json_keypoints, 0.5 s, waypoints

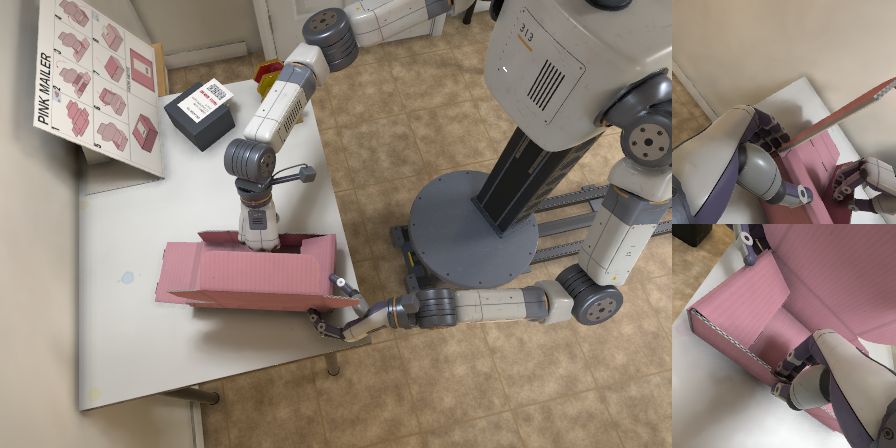R 672 -50 851, -8 -17 -98, 46 87 -19, 1, tips 14 35 125, 21 51 126, 4 51 126, -12 49 121, -27 48 109. L 648 126 867, 42 -89 -17, -86 -45 24, 63, tips 20 4 124, 20 -74 126, 3 -74 126, -12 -75 122, -28 -95 107. Camera 717 344 1761, -18 -36 -92, -87 49 -2
{"right": {"points": [682.2, -29.4, 968.4, 667.5, -58.9, 852.6, 677.2, -40.8, 848.6], "thumb": [14.2, 35.2, 124.9], "index": [21.2, 51.2, 125.5], "middle": [4.3, 51.0, 125.5], "ring": [-12.2, 49.3, 120.9], "little": [-27.1, 48.4, 109.1]}, "left": {"points": [598.1, 233.1, 887.1, 612.9, 107.5, 876.7, 683.9, 144.8, 856.6], "thumb": [20.4, 3.7, 123.9], "index": [20.4, -74.2, 125.5], "middle": [3.1, -73.7, 126.0], "ring": [-12.3, -75.0, 121.5], "little": [-27.9, -95.1, 106.9]}}

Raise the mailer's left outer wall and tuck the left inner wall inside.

{"right": {"points": [679.2, -27.4, 1011.2, 651.5, -75.5, 898.5, 689.5, -13.1, 886.9], "thumb": [15.6, 7.3, 122.8], "index": [21.4, 77.6, 126.4], "middle": [4.2, 76.9, 125.1], "ring": [-12.3, 77.3, 121.8], "little": [-28.4, 75.1, 110.1]}, "left": {"points": [609.1, 230.4, 885.9, 621.1, 107.4, 869.0, 681.6, 134.3, 853.4], "thumb": [11.5, -0.4, 124.2], "index": [21.4, -73.3, 125.5], "middle": [6.2, -73.8, 123.8], "ring": [-12.3, -74.9, 121.6], "little": [-27.7, -95.3, 107.4]}}
